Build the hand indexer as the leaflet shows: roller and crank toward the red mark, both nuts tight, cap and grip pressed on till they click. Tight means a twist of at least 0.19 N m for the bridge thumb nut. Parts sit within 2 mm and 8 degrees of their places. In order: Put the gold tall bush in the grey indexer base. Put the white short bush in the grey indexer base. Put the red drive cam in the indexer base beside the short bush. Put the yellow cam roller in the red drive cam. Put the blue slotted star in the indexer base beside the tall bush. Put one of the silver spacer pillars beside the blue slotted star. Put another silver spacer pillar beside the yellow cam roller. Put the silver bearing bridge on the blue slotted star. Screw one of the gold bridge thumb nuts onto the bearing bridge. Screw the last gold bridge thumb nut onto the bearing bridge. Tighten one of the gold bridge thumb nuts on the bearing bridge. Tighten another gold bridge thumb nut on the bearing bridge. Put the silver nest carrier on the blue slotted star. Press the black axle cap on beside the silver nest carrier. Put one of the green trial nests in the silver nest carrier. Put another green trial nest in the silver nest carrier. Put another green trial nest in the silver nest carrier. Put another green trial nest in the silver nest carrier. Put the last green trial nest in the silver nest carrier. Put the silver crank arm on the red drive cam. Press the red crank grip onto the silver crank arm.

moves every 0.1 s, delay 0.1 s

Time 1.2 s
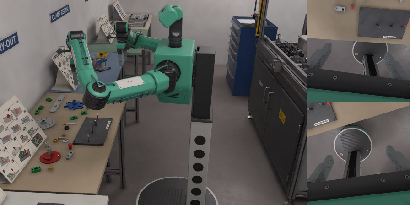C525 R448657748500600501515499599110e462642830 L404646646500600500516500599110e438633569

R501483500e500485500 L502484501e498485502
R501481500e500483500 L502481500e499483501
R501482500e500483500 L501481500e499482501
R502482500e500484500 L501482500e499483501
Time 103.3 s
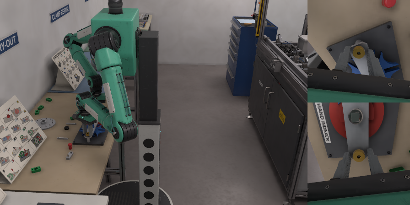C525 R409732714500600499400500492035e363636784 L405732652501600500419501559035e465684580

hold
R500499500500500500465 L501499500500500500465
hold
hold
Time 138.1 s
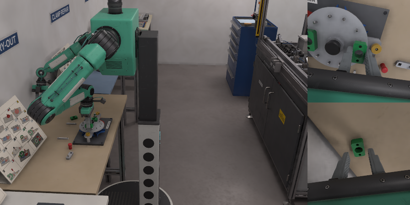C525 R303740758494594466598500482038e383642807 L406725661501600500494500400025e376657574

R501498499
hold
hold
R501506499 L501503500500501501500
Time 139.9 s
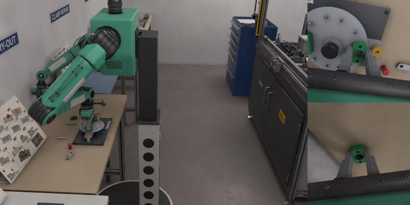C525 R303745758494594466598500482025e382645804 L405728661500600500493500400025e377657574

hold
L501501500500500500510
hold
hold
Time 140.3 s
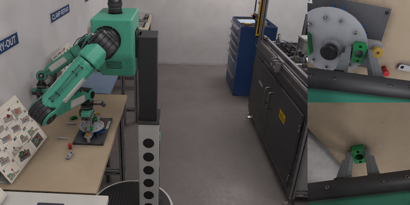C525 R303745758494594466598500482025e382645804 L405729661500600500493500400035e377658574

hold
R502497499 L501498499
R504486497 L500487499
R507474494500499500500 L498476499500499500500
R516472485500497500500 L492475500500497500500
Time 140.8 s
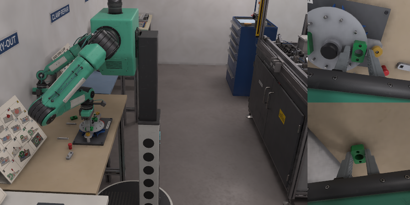C525 R303743757494594466598500482025e382643806 L405727661501600500493500400035e377657574

R526477475500495500500 L483480500500495500500
R533483467500493500500e503490510 L469489500500491500500
R537487462500492500500e501492506 L457497500500487500500
R538490461499492499500 L452502500500485500500
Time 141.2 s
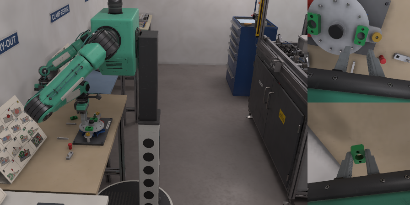C525 R313733748495594466599501489025e385637813 L397719661500600500502500400035e374652572

R539491461499492499500 L449504501500484500500
R541492461500492500500 L449506501500484501500
R540491461500492500500 L449506501500485501500
R540492461500492499500 L450506501500485501500
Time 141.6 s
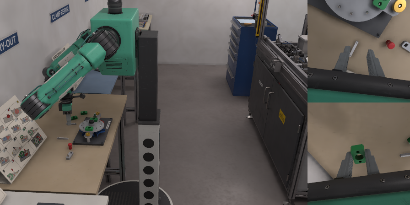C525 R332729729500594466600501502025e386637814 L372721662501600500528500404035e371647571

R539492461500492499500 L452506501500485501500
R539492461500491500500 L461506500500488500500
R540492461500491500500 L472504500500492500500
R540492461500492500500 L487501500500496501500
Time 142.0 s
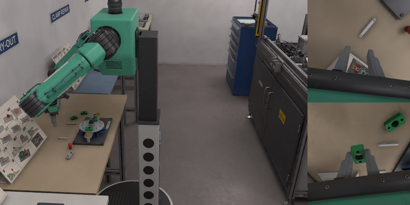C525 R349725713505594466599500515025e383640809 L353724662501600500546499411035e369647573

R540492461500492500500 L497499500
R540492461500492500500e488510479 L501499500
R540492462500492499500e487510476
R539492462499492499500e488512474
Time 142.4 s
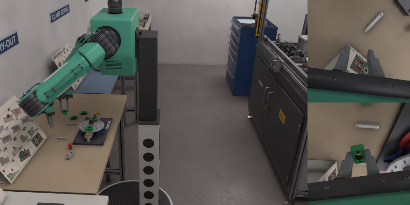C525 R366722696509594467596501526025e379645800 L351724663500600500548500412035e369647574

R539493462499492500500
R539493462500492500500
R539494462500492500500
R536498465500493500500
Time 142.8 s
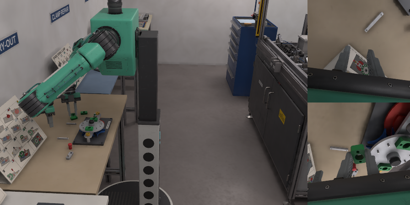C525 R383719679513594468593500538025e374652786 L351724663500600500548500412035e369647574

R532502469500494500500
R522509480500495500500
R512514490
R505509497
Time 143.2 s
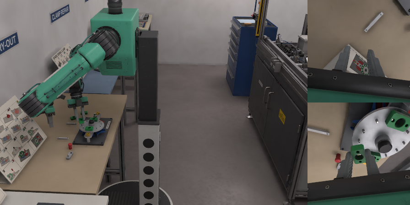C525 R394721668515594469589500545025e374657777 L351724662500600500548500412035e369647574

hold
R501500501
hold
hold
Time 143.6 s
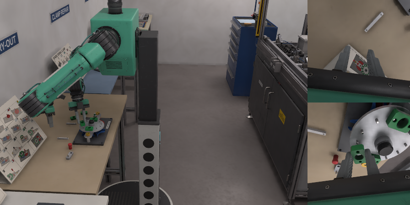C525 R395723667516594469589500546025e374658776 L351724663500600500548500412035e369647574

R501499500
R501501500 L503500509502499498500
R501505501 L508503525504499493500
R501507501 L512505539506498489503
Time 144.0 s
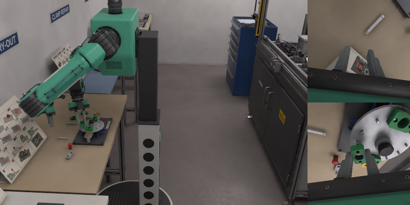C525 R395724667516594469589500546025e374658775 L351724665503600502549500413035e369648574

R501507502 L514505548507498487500
R501504501 L515505551508498486500
L516505551509498486500e496515536
R501500500 L517505550509498487500
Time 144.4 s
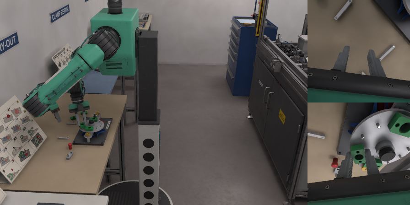C525 R395727668516594469589500546025e375659775 L357727686523596513551499414038e366654588

L516504550509498487500
L517505550509497486500
L517505550509497487500
L516508547509498488500
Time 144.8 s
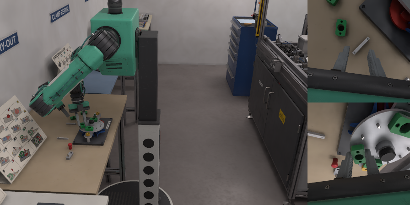C525 R395727668516594469589500546025e375659775 L364729708542587526554500416038e367662604

L513511541508498490500
L510514530506498492500
L506517516503499496500
L503515506
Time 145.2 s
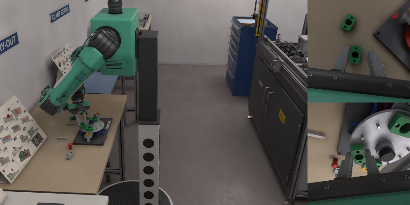C525 R395727668516594469589500546025e375659775 L369736724553577536556500417038e373670620

L502507502501500500500
hold
hold
hold
hold
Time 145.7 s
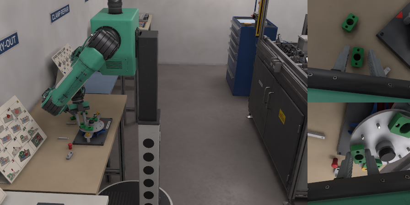C525 R395727668516594469589500546025e375659775 L369738725553576536556500417038e374671621

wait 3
R502500500 L501506499
L501513499500499500500
L501513500
L501509500
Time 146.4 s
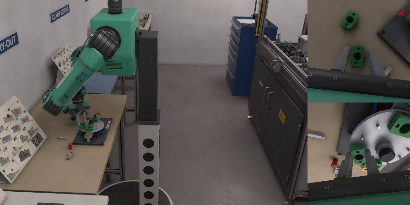C525 R395727668516594469589500545025e376659776 L369742725553576537557500418038e375672623

hold
hold
L501499499500500500462
hold
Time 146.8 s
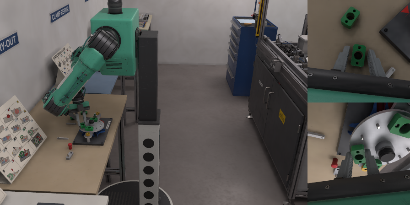C525 R395727668515594469589500545025e376659776 L369743725553576537557500418038e376672623

hold
hold
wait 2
R501501499500499500500
R501502498500498500500
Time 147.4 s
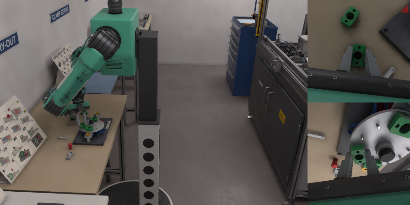C525 R395727668516594469589500546025e376659776 L369743725553576537557500418025e376672623

R501502499
R501501499500500500510
hold
hold
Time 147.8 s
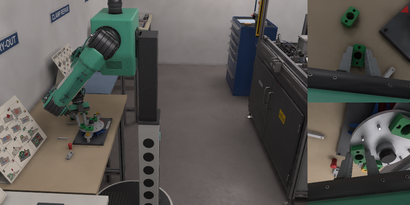C525 R395728667516594469588500547035e375660775 L369743725553576537557500418025e376672623

hold
R501497500
R501487501
R500476503
R499472511501499501500
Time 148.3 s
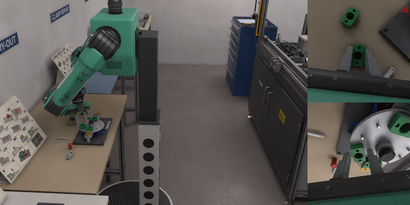C525 R395724668516594469588500547035e374658776 L369743725553576537557500418025e376672623

R496473522502498501500
R491477535502497501500e494473531
R487481544502496501503e497468539
R484485548503495501500
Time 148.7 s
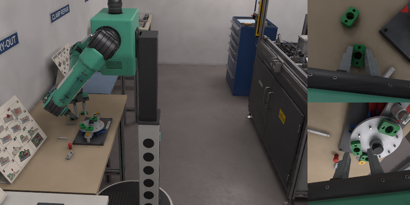C525 R393715677515595472587501549035e372650784 L369743725553576537557500418025e376672623

R483487549503495502500
R483488548503495502500
R483490548503495502500
R481491548503495502500
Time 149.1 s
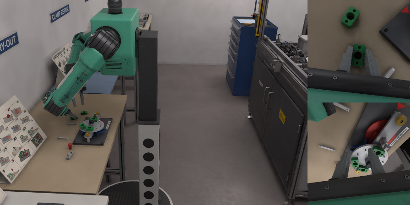C525 R385709699515596476583501555038e375637802 L369743725553576537557500418025e376672623

R480492548504495502500
R478496547504495502500e516473528
R475500546503495502500
R471504543503495502500
